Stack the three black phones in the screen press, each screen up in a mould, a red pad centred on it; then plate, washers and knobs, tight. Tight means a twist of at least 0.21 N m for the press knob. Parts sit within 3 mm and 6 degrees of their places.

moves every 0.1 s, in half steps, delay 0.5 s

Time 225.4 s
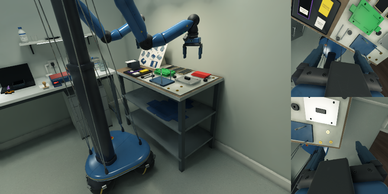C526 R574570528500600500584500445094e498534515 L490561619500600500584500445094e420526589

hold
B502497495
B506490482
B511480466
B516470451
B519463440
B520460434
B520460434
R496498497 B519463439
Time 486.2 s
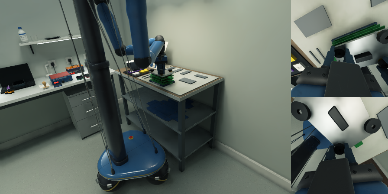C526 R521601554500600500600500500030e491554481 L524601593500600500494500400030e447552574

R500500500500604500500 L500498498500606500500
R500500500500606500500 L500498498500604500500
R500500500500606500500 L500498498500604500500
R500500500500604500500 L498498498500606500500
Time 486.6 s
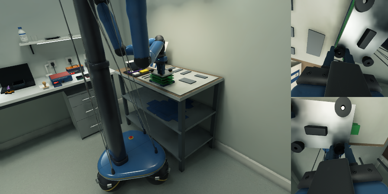C526 R521601554500600500569500428030e491554481 L524602593500600500424500435030e447552574

R500500500500604500500 L498498498500606500500
R500500500500606500500 L498498498500606500500
R500500500500600500510 L498498498500600500510
R500500500500568500508 L498498498500568500508
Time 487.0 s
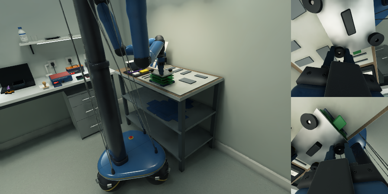C526 R521601554500600500497500400030e491554481 L524602593500600500400500508030e446552574

R500500500500536502500 L498498498500534500500
L498498500500514500500
R500500500500504500500
hold
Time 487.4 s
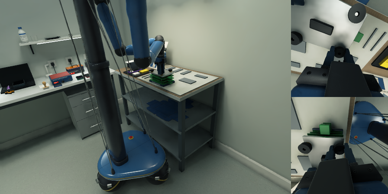C526 R521601554500600500427500432030e491554481 L524602593501600500436500577030e446552574

hold
hold
hold
R500498498500454500500 L500500500500454500500
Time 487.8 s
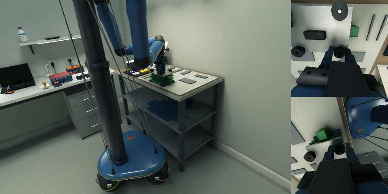C526 R521601554500600500412500452038e491554481 L524601593501600500457500590038e446552574

R500498498500410500500 L500500500500410500500
R500500500500394500500 L500500500500394500500
R500500500500394500500 L500500500500394500500
R500500500500394500500 L500500500500394500500
R498500500500392500500 L500498500500392500500
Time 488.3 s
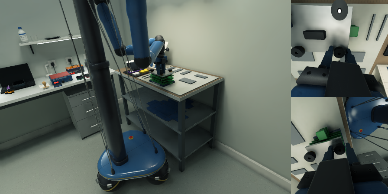C526 R521601554500600500412500452038e491554481 L524601593500600500457500590038e446552574

R498500500500392500500 L500498498500392500500
R500498500500392500500 L500500498500392500500
R500498500500394500500 L500500500500394500500
R500500500500394500500 L500500502500394500500
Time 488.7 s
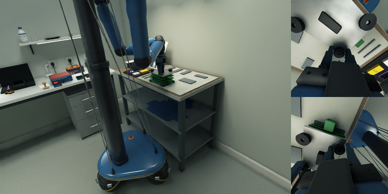C526 R522601554500600500467500405038e491554481 L524602593501600500407501538038e446552574

R500500500500392500500 L500500500500392500500
R500500500500392500500 L498500500500392500500
R500500500500394500500 L498498500500394500500
R500500500500394500500 L500498500498394500500
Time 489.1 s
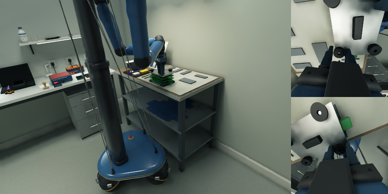C526 R521601554500600500547500412038e491554481 L524602593500600500409501458038e446552574

R500498500500392498500 L500500500498392500500
R500498500500392498482 L500500500500392500482
R500500500500392500500 L500500500500392500500
R500500500500408500500 L500498500500408500500
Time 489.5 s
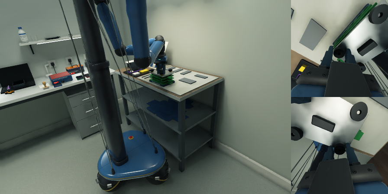C526 R521601554500600500593500464038e491554481 L524602593500600501459501409038e446552574

R500500500500482500500 L500498500500482500500
R500500500500562500500 L500500500500562500500
R500500500500598500500 L500500500500600500500
R500500500500606500500 L500500500500606500500
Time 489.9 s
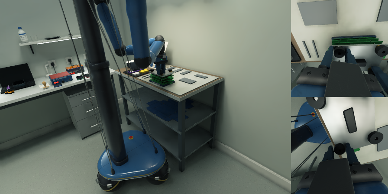C526 R521601554500600500586500552038e491554481 L524602593500600500547500412038e447552574

R500500500500606500500 L500500500500606500500
R500500500500606500500 L500500500500606500500
R500500500500608500500 L500500500500606500500
R500500500500608500500 L500500500500606500500
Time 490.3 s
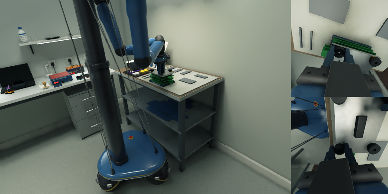C526 R521601554500600500577500564031e491554481 L524601593500600500560500420031e447552574

R500500500500606500500 L500500500500606500500
R500500500500606500500 L500500500500608500500
R500500500500606500500 L500500500500608500500
R500500500500606500500 L500500500500606500500
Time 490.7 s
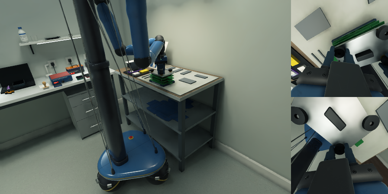C526 R521601554500600500600500491031e491554481 L524601593500600500485500401031e447552574

R500500500500606500500 L500500500500606500500
R500500500500608500500 L498500500500606500500
R500500500500608500500 L498500500500606500500
R500500500500606500500 L498500500500608500500
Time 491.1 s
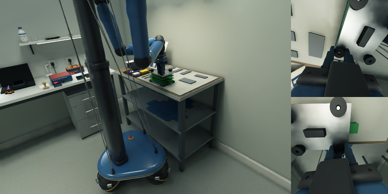C526 R521601554500600500563500422031e491554481 L524602593500600500419500442031e447552574

R500500500500606500500 L498500500500608500500
R500500500500602500510 L498500500500602500510
R500500500500572500507 L500500500500570500507
R500500500500540500500 L500500500500538500500
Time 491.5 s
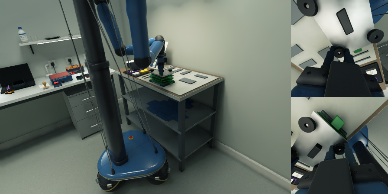C526 R521601554500600500488500401031e491554481 L524602593500600500402500517031e446552574

L500500500500516500500
hold
hold
hold
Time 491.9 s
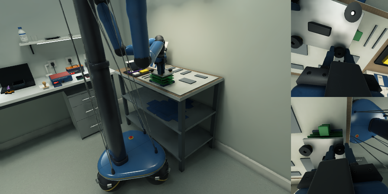C526 R521601554500600500422500437032e491554481 L524602593501600500442500581032e446552574

hold
R500498500500460500500 L500498500500460500500
R500498500500420500500 L500498500500420500500
R500500500500406500500 L500500500500406500500
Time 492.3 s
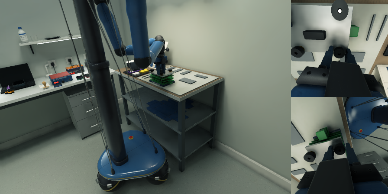C526 R522602554500600500413500452038e491554481 L524602593500600500457500590038e446552574

R498500500500404500500 L500500500500404500500
R498500500500404500500 L500500500500404500500
R500500500500404500500 L500500500500404500500
R500500500500404500500 L500500500500404500500
R500498500500404500500 L500498500500404500500
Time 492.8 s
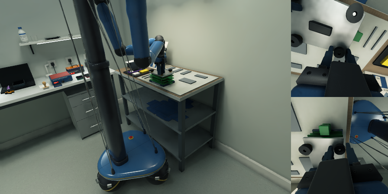C526 R522601554500600500437500422038e491554481 L524602593500600500426500567038e446552574

R500498500500404500500 L500498500500404500500
R500500500500404500482 L500500500500404500482
R500500500500404500500 L500500500500404500500
R500500500500418500500 L500500500500418500500
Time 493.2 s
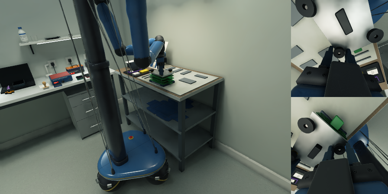C526 R521601554500600500505500400038e491554481 L524602593500600500400500501038e446552574

R500500500500486500500 L498500500500486500500
R500500500500558500500 L498500500500556500500
R500500500500590500500 L498500500500590500500
R500500500500598500500 L500500500500598500500
